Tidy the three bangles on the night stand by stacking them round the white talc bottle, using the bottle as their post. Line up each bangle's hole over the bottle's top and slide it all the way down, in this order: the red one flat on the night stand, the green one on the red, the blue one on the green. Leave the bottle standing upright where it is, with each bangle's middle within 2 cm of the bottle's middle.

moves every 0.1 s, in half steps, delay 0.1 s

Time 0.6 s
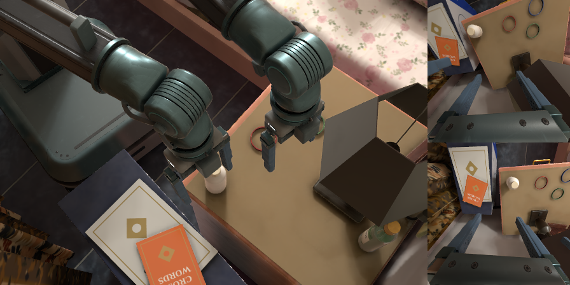C569 R492687304514598484577499563080e463625329 L530687320509599486582500557080e508625349

R457474483473496478500 L492482552477508484500
R456468482471496476500 L492480552477508484500
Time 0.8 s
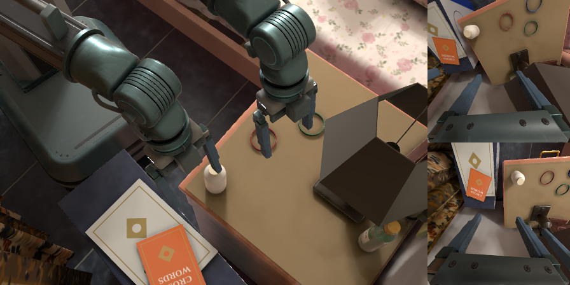C569 R488685302522594475576500565080e454625333 L529686326515596477584500554080e504625359

R455464480471496476500 L492476552477508484500
R456460482474496476500 L492472552475508485500
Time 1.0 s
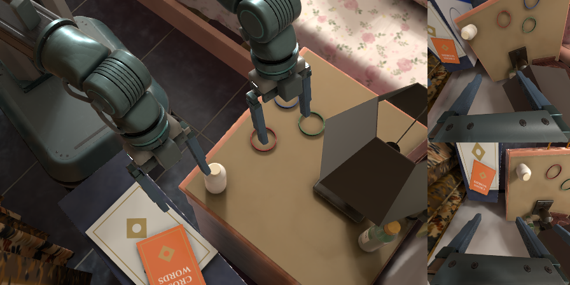C569 R482680300532588464575500566080e445625337 L528683332520592466586500551080e500625369

R457456483474496476500 L490470553475508485500
R455452485474496476500 L492468552475508485500
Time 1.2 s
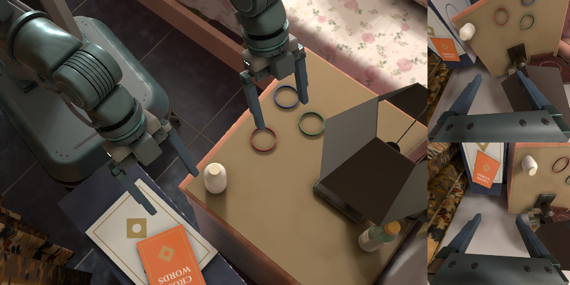C569 R479677298538583458574499567080e436625340 L528681336523589460587500549080e496625379

R455448485473496475500 L492466552475508485500
R456444482473496475500 L492462552475508485500
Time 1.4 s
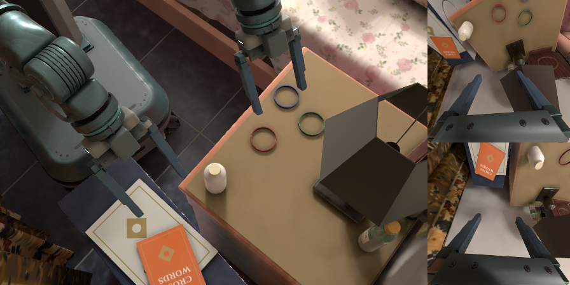C569 R474672297546575452573499568080e427625343 L527678342526584451588500547080e493625389

R457442483474496476500 L491462550477508487500
R458444485475496478500 L491462547478506489500
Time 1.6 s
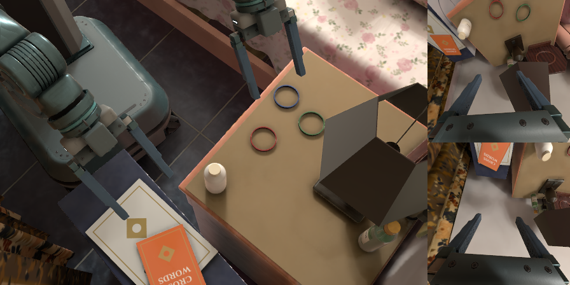C569 R470667295552566446572500569080e419625345 L526674347528578444590500544080e490625398

R465450488480496482500 L493466539482506491500
R474462491485498486500 L494474531485504493500
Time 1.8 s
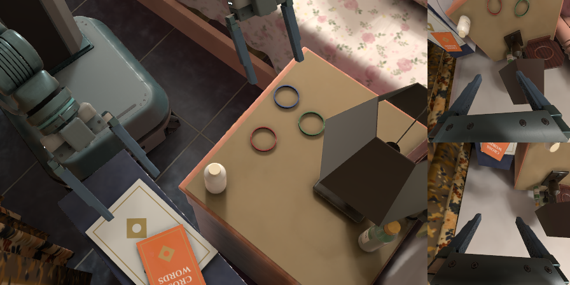C569 R466662293557558442571500570080e413625347 L526671351529572438591500542080e488625405

R487476495492500491500 L497482517492502496500
R493488497 L498490508496500498500
